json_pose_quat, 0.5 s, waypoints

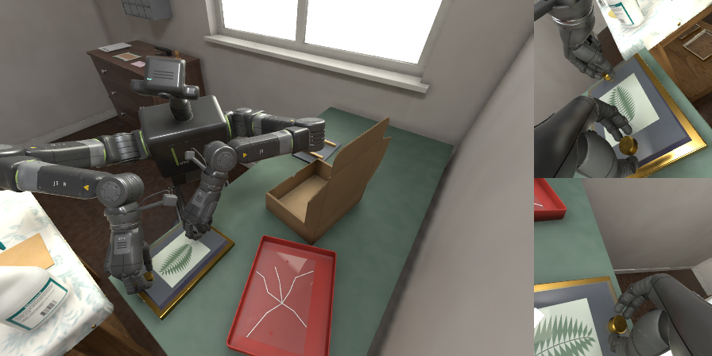R 569 -199 34, 0 -1 -100, 95 -30 0, 26, tips 15 26 124, 24 67 125, 6 68 125, -10 42 58, -22 41 52. L 483 -45 32, 0 1 -100, -54 84 1, 27, tips 15 -25 125, 24 -68 126, 5 -67 125, -10 -40 58, -22 -40 52. Base. Camera 934 -32 605, -67 28 -68, 40 92 -1
{"right": {"position": [0.569, -0.199, 0.034], "rotation": [0.002, 0.807, 0.590, -0.002], "gripper": 0.026, "thumb": [0.015, 0.026, 0.124], "index": [0.024, 0.067, 0.125], "middle": [0.006, 0.068, 0.125], "ring": [-0.010, 0.042, 0.058], "little": [-0.022, 0.041, 0.052]}, "left": {"position": [0.483, -0.045, 0.032], "rotation": [0.002, -0.279, 0.960, 0.005], "gripper": 0.027, "thumb": [0.015, -0.025, 0.125], "index": [0.024, -0.068, 0.126], "middle": [0.005, -0.067, 0.125], "ring": [-0.010, -0.040, 0.058], "little": [-0.022, -0.040, 0.052]}, "base": [0.000, 0.000, 0.000]}

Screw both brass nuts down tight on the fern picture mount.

{"right": {"position": [0.569, -0.200, 0.034], "rotation": [-0.001, 0.436, 0.900, 0.002], "gripper": 0.027, "thumb": [0.015, 0.027, 0.124], "index": [0.024, 0.068, 0.125], "ring": [-0.010, 0.041, 0.065], "little": [-0.021, 0.039, 0.059]}, "left": {"position": [0.482, -0.047, 0.032], "rotation": [-0.003, -0.698, 0.716, 0.003], "gripper": 0.028, "index": [0.023, -0.068, 0.126], "middle": [0.006, -0.068, 0.125], "ring": [-0.010, -0.040, 0.064], "little": [-0.022, -0.039, 0.059]}}
